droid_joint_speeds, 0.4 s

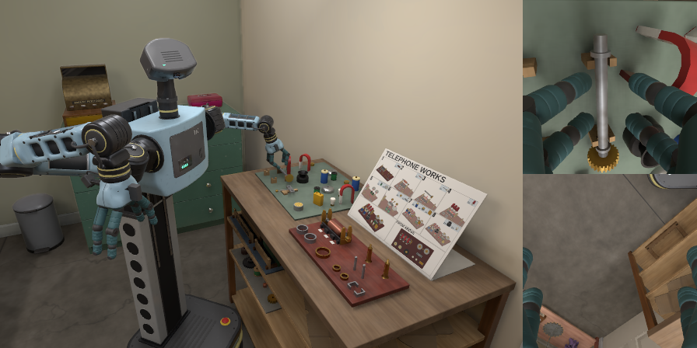R joints 60 125 -39 121 119 -103 -83, 249 -459 312, 0 1 -100, 0 100 1, 112, tips 19 -66 131, 19 66 131, -19 66 131, -19 -66 131. L joints 105 137 -112 125 -117 70 34, 247 572 73, 26 23 -94, 70 62 35, 27, tips 19 22 131, 19 -21 131, -19 -21 131, -19 21 131. Torso joints 693. Base. Camera 755 -939 735, -34 85 -41, 93 37 -1

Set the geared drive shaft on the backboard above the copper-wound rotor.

[0.00, 0.00, 0.00, 0.00, 0.00, 0.00, 0.00, 0.00, 0.000, 0.000, 0.000, 0.000, 0.000, 0.000, 0.000, 0.000, 0.000, 0.000, 0.000, 0.000, 0.01, -0.03, -0.05, 0.02, -0.04, -0.01, 0.07, 0.76, 0.000, 0.000, 0.000, 0.000, 0.000, 0.000, 0.000, 0.000, 0.000, 0.000, 0.000, 0.000, 0.000, 0.000, 0.000, 0.000]
